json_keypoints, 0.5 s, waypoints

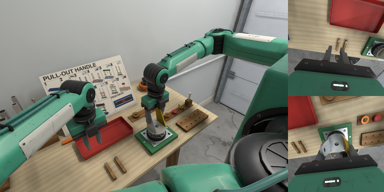R 476 46 120, 0 0 -100, -4 -100 0, 63. L 495 318 149, 0 0 -100, -4 -100 0, 28. Base. Camera 103 403 598, 64 -51 -58, -64 -77 -2
{"right": {"points": [476.5, 45.4, 239.6, 478.2, 87.1, 119.7, 474.7, 4.2, 119.5]}, "left": {"points": [495.2, 318.3, 269.3, 493.9, 293.8, 149.4, 496.0, 341.8, 149.2]}, "base": [0.0, 0.0, 0.000]}

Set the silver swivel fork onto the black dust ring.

{"right": {"points": [478.3, 46.2, 229.1, 478.7, 82.3, 109.1, 475.6, 9.7, 109.2]}, "left": {"points": [495.1, 318.4, 269.3, 493.8, 294.0, 149.4, 495.9, 341.9, 149.2]}}
